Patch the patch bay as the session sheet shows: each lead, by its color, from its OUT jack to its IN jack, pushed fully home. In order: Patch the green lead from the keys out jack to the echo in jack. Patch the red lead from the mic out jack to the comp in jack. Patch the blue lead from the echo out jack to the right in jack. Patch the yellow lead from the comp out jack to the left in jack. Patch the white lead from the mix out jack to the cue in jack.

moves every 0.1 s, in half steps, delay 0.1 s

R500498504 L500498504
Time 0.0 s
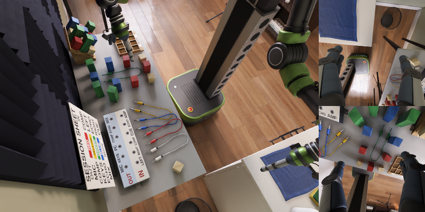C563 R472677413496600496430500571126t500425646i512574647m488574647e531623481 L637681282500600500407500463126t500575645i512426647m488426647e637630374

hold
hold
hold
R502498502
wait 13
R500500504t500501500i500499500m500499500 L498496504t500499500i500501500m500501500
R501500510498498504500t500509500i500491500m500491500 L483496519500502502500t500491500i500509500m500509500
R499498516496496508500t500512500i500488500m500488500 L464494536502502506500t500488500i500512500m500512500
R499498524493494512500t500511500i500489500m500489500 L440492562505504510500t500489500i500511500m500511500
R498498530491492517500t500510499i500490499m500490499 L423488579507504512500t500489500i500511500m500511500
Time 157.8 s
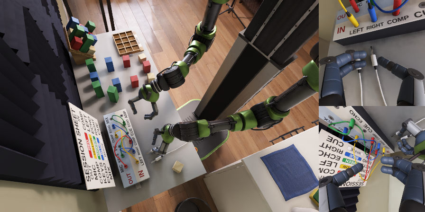C563 R497697334467570436594520473036t500473630i512526630m488526631e576677437 L515735307443570457476535590022t500520630i512481630m488481630e635679332

L504530500500500502500
L502528500
L502522500
L502516500
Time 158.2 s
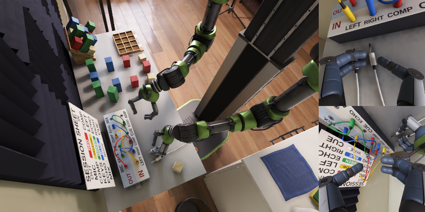C563 R497697334467570436594520473036t500473630i512526630m488526631e576677437 L515739307443570457476535590022t500520630i512481630m488481630e634679332

L502510502t500495500i500504500m500504500
L502508502i500505500m500505500
L500506502t500495500i500505500m500505500
L500506500t500495500i500505500m500505500
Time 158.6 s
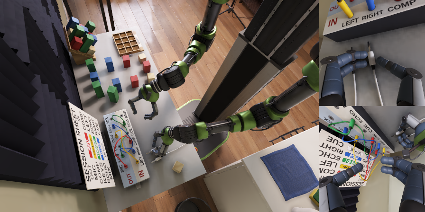C563 R497697334467570436594520473036t500473630i512526630m488526631e576677437 L515742307443570457476535590014t500516630i512484630m488485630e634679332

L502506500t500495500i500505500m500505500
Lt500495500i500505500m500505500
L502504502t500500499i500505500m500500499
L502504502t500501500i500505500m500500499
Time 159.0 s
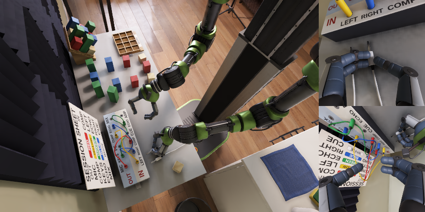C563 R498697334467570436594520473036t500473630i512526630m488526631e576677437 L515742307443570457476535590006t500511630i512490631m488487632e634679332

Li500505500
Lt500498499i500500499m500503499
Lt500494497i500501498m500506498
Lt500491494i500504496m500508496
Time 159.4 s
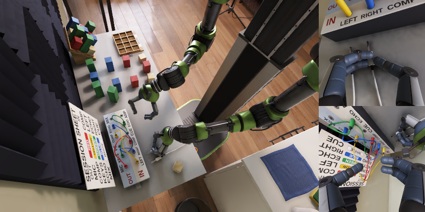C563 R498697334467570436594520473036t500473630i512526630m488526631e576677437 L515742307443570457476535590004t500511629i512494630m488486631e634679332

Lt500491495i500505497m500509496
Lt500493496m500510495
R502498500
R502500498 L502494500t500489493i500506497m500515492
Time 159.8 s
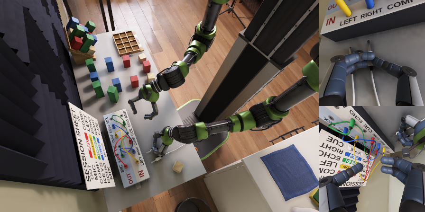C563 R498697334467570436594520473036t500473630i512526630m488526631e576677437 L515742307443570457476535590000t500508627i512497627m488486631e634679332

R500504496502500500500 L502482502t500484488i500510494m500520488
R498510494 L500464502t500485489i500509494
R498516492504498500500 L500446502500500502500t500488493i500505497m500518490
R500522492506496500500 L502424496494504502500t500492496i500502499m500516491
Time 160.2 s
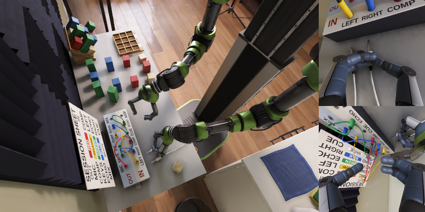C563 R497698333467570437594520473036t500473630i512526630m488526631e576678436 L515739307443570457476535590000t500506626i512501626m488486631e635679332

R501530490508492498500 L503398486488508503500t500495499i500500501m500514493
R505536488508492498500 L503380478478512503500t500495498
R509538485508490498500 L500370472470516504500
R517538485508490500500 L498370472462520504500t500492495i500503498m500515491
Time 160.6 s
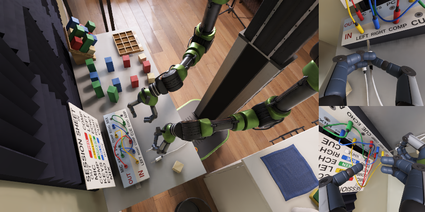C563 R497703331470573439595520477036t500473630i512526630m488526631e575678435 L515723305439566455479541589000t500507628i512499628m488486632e637679332

R525536482506488500500 L494370474458520505500t500489493i500504496m500517489
R533532480504488500500 L491374481456520503500t500493496i500502498m500514491
R537530476504488500500 L487376485456520503500t500494497i500501499
R538530472504488500500 L485380489456522503500
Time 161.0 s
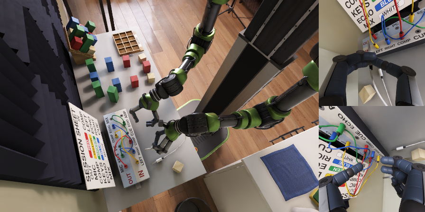C563 R501710328474575440597520484036t500473630i512526630m488526631e574678435 L513701300433553449488561579000t500507627i512500627m488486632e635679332

R540528470504488498500 L484382493456522503500
R542528467502488498500 L484384495454520503500
R544526467502486498500 L484382497454520503500
R546526467502486500500 L484382499454518503500
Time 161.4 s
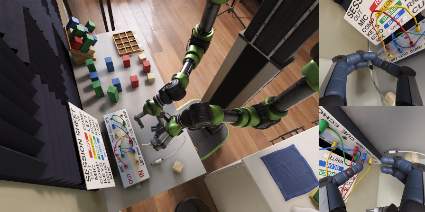C563 R507714324478577440597520490036t500473630i512526630m488526631e572678434 L511684299426541446496577564000t500507628i512499627m488486632e632679331

R546526467502486500500 L484382501454518503500
R546526467502488500500 L484384503456518503500
R544526467502488498500 L484388503458518503500t500495498i500501499
R540524470502490498500 L486396503460516502500
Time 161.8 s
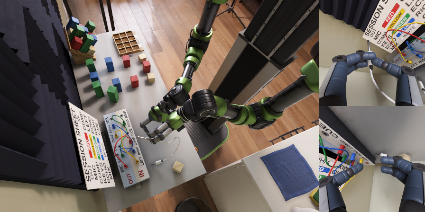C563 R515719317483578439598520499036t500473630i512526630m488526631e570679432 L507662299419523447501592540000t500507628i512499627m488486632e623679330

R536520472502490498500 L486406503464514502500
R533516476502492500500 L490418505468512502500
R529514480502492500500 L492430504474510502500
R525512484 L494442504478508501500
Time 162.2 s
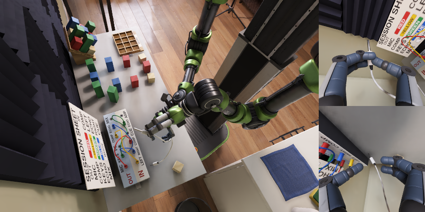C563 R521723312487579439598519504036t500473630i512526630m488526631e569679430 L505646299414512450502598520000t500507628i512499627m488486632e617678330

R519508489500494500500 L496456502482506501500
R514506493 L498470502
R508502496 L500482502
hold
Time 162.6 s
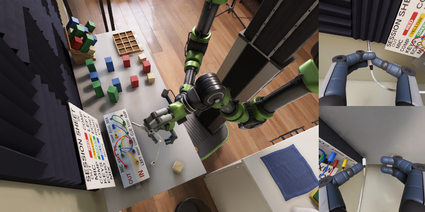C563 R524724310489579439598519507036t500473630i512526630m488526631e568679429 L504639299413507452502599511000t500508628i512499627m488486632e613678330

L502496502498500500500m500515490
hold
hold
L502500502
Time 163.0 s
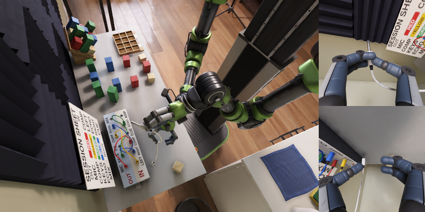C563 R524724310489579439598519507036t500473630i512526630m488526631e568679429 L504638299413507452502599510000t500508628i512499627m488486632e613678330

hold
hold
R500500498
R495506488496500506500
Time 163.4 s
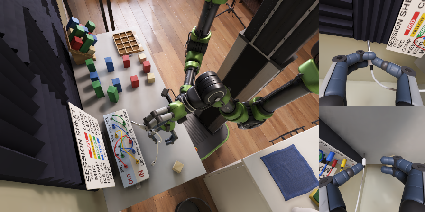C563 R524724310489579439598519507036t500473630i512526630m488526631e568679429 L504639300413507452502599510000t500508628i512499627m488486632e613678330

R486514473493500512500
R477524455489498521500
R470530438485498525500
R468532428484498527500 Lt500496498m500515489
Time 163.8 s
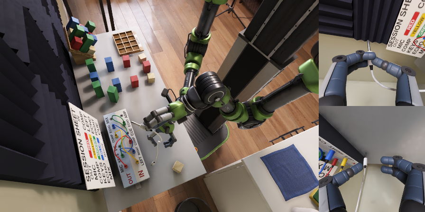C563 R521727305484575436596527507036t500473630i512526630m488526631e567679424 L504639300413507452502599510000t500508628i512499627m488486632e613678330

R469532426485498523500t500503500i500497500m500497500
R476526435489498517500t500505498i500497499m500497499
R483518447t500502500i500497500m500497500
R488510463t500505498i500496499m500496499
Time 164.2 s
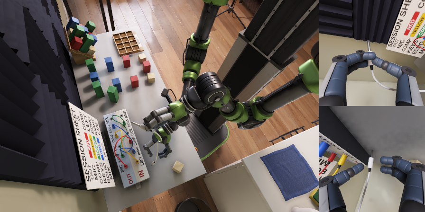C563 R516732293475568430592539505030t500477629i512524630m488524630e564679413 L504639299413507452502599510000t500508628i512499627m488487631e613678330

R492506474t500499501i500500501m500500501
R495502486
hold
Rt500499500
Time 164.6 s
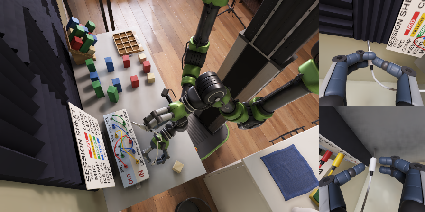C563 R514733289475567430592540505029t500477630i512523631m488523631e564679409 L504639299413507452502599510000t500508628i512499627m488487631e613678330

Rt500504500i500496500m500495500
Rt500505500i500495500
Rt500505500i500495500m500494500
Rt500505500i500495500m500494500
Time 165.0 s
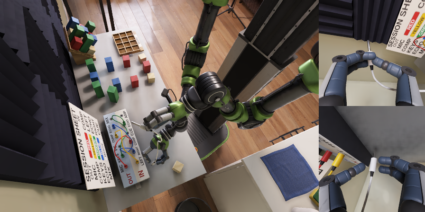C563 R514733289475567430592540505022t500480630i512520631m488519631e564679409 L504639299413507452502599510000t500508628i512499627m488487631e613678330

Rt500505500i500495500m500494500
Rt500505500i500495500m500494500
Rt500505500i500495500m500494500
Rt500505500i500495500m500494500
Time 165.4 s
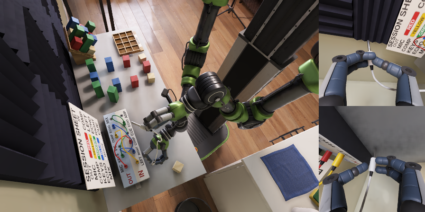C563 R514733289475567430592540505011t500486630i512514631m488513631e564679409 L504639299413507452502599510000t500508628i512499627m488487631e613678330

Rt500500499i500495500m500499499
Ri500495500
Rt500499499i500495499
Rt500501500i500500499m500498499
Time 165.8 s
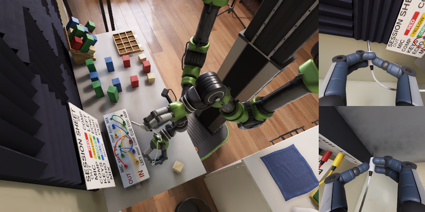C563 R514733289475567430592540505007t500486629i512508631m488512631e564679409 L504639299413507452502599510000t500508628i512499627m488487631e613678330

Rt500510495i500495496m500492496
Rt500516489i500490493m500487493 Lt500495499m500515488
Rt500512492i500492496m500489494
Rt500509495i500495498m500486492
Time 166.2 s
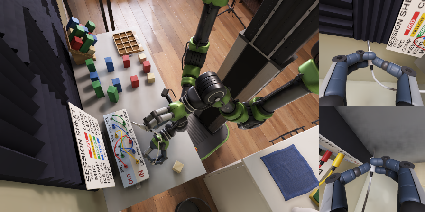C563 R514733289475567430592540505000t500492626i512501626m488512632e564679409 L504639299413507452502599510000t500509629i512499627m488487631e613678330

Rm500484491
Ri500497499 Lt500492496i500502499m500515490
Rt500509495m500483490
Ri500496498 Lt500489492i500504499m500503503
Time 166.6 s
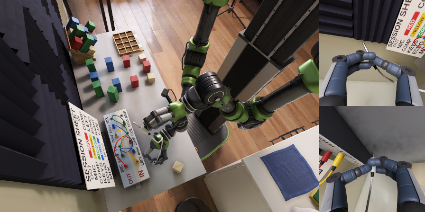C563 R514733289475567430592540505000t500492626i512500626m488512632e564679409 L504639299413507452502599510000t500507629i512499627m488497623e613678330

Rt500510495m500482489 Lt500487490i500506497m500503502
Lt500486488i500508495m500506500
Rt500511494i500496497m500481488 Lt500485488i500510494m500508497
Lt500485487i500511494m500509496
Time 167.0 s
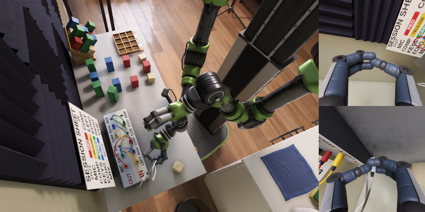C563 R514733289475567430592540505000t500492626i512499626m488512632e564679409 L504639299413507452502599510000t500503627i512500627m488498626e613678330

Rt500511494i500495497m500480487 Lt500484486i500512493m500510495
Lt500488490i500508496m500507498
Rt500512493m500479486 Lt500493494i500504499m500502500
Ri500494496 Lt500496497i500501501m500499502
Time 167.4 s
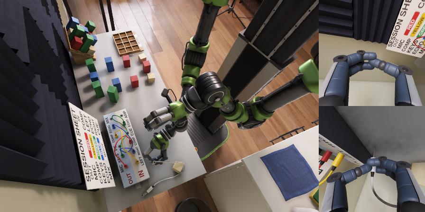C563 R514733289475567430592540505000t500492626i512499626m488512632e564679409 L504639299413507452502599510000t500502627i512500627m488500626e613678330

Rm500478485 Lt500499499i500498502m500497503
Rt500513493 Lt500502500i500497502m500495503
Rm500477484 Lt500502500i500496502m500495503
Rt500513492i500493495
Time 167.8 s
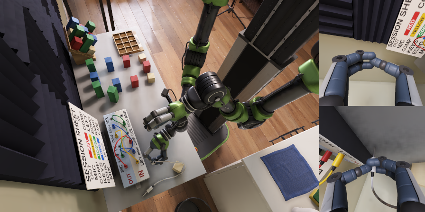C563 R514733289475567430592540505000t500492627i512499626m488512632e564679409 L504639299413507452502599510000t500505628i512498628m488496628e613678330

Rt500514492m500476483
R500494500t500514491 L508504496498502498500t500505500i500494502m500495501
R498486498t500515491i500492495m500475482 L515508489494502494500t500515501i500485502m500487501
R500474498 L525516478489504489500t500521501i500479501m500481501
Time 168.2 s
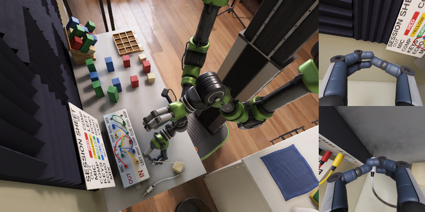C563 R514733289475567430592540505000t500492627i512498626m488513632e564679409 L504639299412507452502600510000t500507628i512495630m488493630e614678330

R502464502i500492494m500474481 L534522470487504485500t500517501i500482500
R506458506 L538526466485506483500
R506454508500502498500 L542528465485506481500i500496500
R509444510 L548532461481506479500
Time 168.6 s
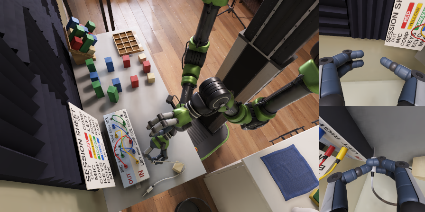C563 R514727289475567430592540505000t500493627i512498626m488513632e564679411 L509643294412511454511599501036t500527629i512474631m488474631e619679329

R511432513500504498500 L555536457478508475500
R513420517500506498500 L561542452476508471500t500499500
R515412521500506496500i500492494m500474480 L565542450476510469500
R516410525500508494500 L565542450476510467500
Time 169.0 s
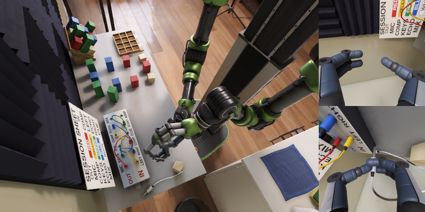C563 R516716291474567431592538503000t500493627i512498626m488513632e565679415 L518649287412518457525596489037t500528629i512473631m488474631e626679330

R516408529500508494500 L565544454476510467500
R512408533500508494500 L564544458476510467500
R510410537500508494500 L564544462476510467500
R507412542502510492500t500515492m500473479 L562544468476512467500
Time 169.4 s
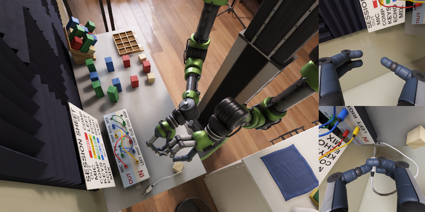C563 R518701295473568432594535498000t500493627i512497626m488513632e566679418 L528657279413528459541587474036t500527629i512473631m488474631e633679332

R505414546502510492500 L559544476478512467500
R503414548502510492500 L555548487478514467500
R503416548502510492500 L550550495480514467500
R503420548504508494500 L540552506480516467500
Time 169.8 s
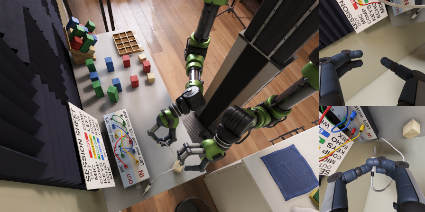C563 R518687303473570434595531493000t500493627i512497627m488513632e566679419 L538665275416539461554574459036t500527629i512473631m488474631e640679335

R503424546504508494500 L533554512480516467500
R501430544504508494500m500473478 L523556521480518469500
R499438542504508492500 L516558527480518469500
R494444540506508492500 L510560531482520469500
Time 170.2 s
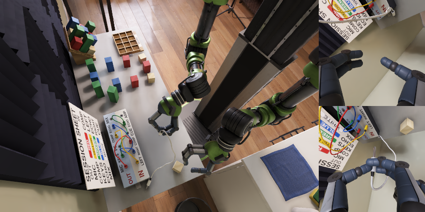C563 R519675310472572437596527489000t500493627i512497627m488513632e566679418 L543674276421550464561558446036t500527629i512473631m488474631e646678337

R492448539506508494500 L504560536482522469500
R492452537506508494500 L500560540482522469500
R492458537506508494500t500514493m500473477 L497562542480522471500
R492462533506508494500 L491562545480522471500
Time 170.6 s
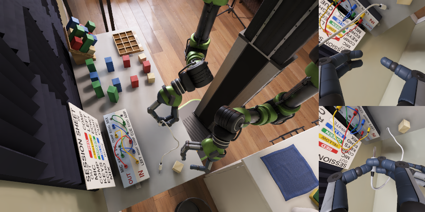C563 R517667316473575440596523486000t500493627i512497627m488513632e565679415 L544685282427560468563540433036t500527629i512473631m488474631e650678337

R492466531506508494500 L487564547480524473500
R492470527506508494500 L481564549480524473500
R493476524506506494500 L479566551480526473500
R493480520506506494500 L475566554480526475500
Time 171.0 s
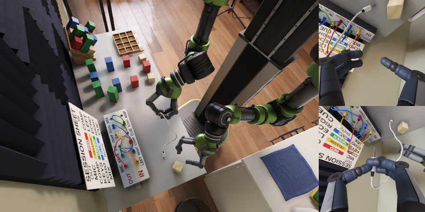C563 R516661321473578444596520482000t500493628i512497627m488513632e564679411 L541696290433568470558522421036t500527629i512473631m488474631e651678334

R493484518506506494500 L473566554480526475500
R493486516506506494500i500492493m500473476 L473564554481526479500
R495486512504504494500 L475560550481524479500
R497490512504504494500 L479556547483524481500
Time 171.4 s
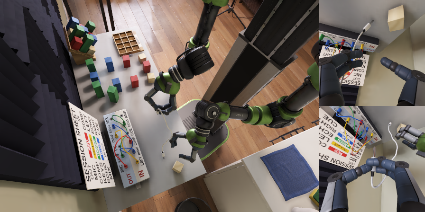C563 R514659324474581447596517480000t500493628i512497627m488513632e562679407 L537707298438573471547505412036t500527629i512473631m488474631e648678331

R499490510504502494500 L481552545483522483500
R498492508504502494500 L481550545483522485500
R498494506504502494500 L481548543483520485500
R498496506 L482546539485520487500
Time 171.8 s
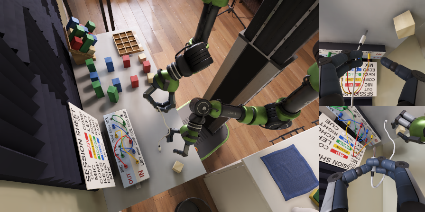C563 R514657325477583449597514479000t500493628i512497627m488513632e561678404 L533716306442576471536491407036t500527629i512473631m488474631e645679330

R500496506502502496500t500513493m500472475 L484540535487518487500
L488530529489514491500
L491522523494510492500
R500498502500500498500 L497514514496506496500
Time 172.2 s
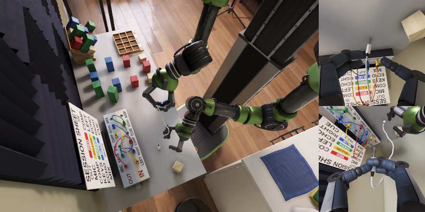C563 R514657326478584450597512478000t500492628i512497627m488513632e561678403 L531723311445578470526482405036t500527629i512473631m488474631e642679329

hold
L500500504
hold
hold
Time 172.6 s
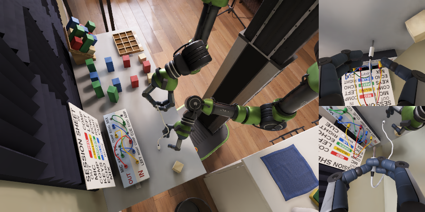C563 R513657326479584450597511478000t500492628i512497627m488513632e560678403 L530724313445578470524481405036t500527629i512473631m488474631e641679329

hold
Rt500513494m500472473 L498506502494500496500
L496512502486500493500
L490522503477500489500
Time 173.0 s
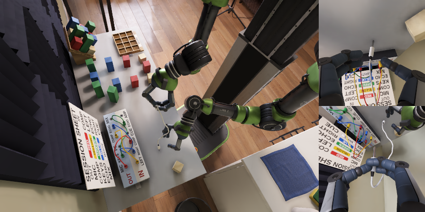C563 R514657326479584450597511478000t500492628i512497627m488512632e560678403 L530725313446578468523478405036t500527629i512473631m488474631e640679330

L486528503471502486500
L478532497467502486500
L471532492469502486500t500497500i500504499m500503499
L467526484477500491500t500495498i500504498m500504498
